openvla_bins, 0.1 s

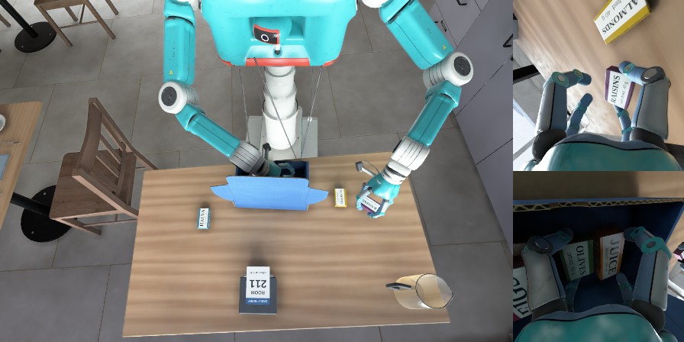R 83 43 952, 53 39 75, 54 53 -66, 92, tips 0 -52 123, 52 0 123, 0 53 123, -52 0 123. L 338 113 866, -28 75 60, -13 -65 75, 54, tips 0 45 123, 23 0 120, 0 -22 119, -44 0 123. Base. Camera 918, -9 -42 -90

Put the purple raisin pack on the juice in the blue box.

128 128 128 128 128 128 203 128 127 128 128 128 128 128 128 128 128 128 128 128 128 128 128 128 128 79 128 128 128 128 128 128 128 128 128 128 128 128 128 128 128
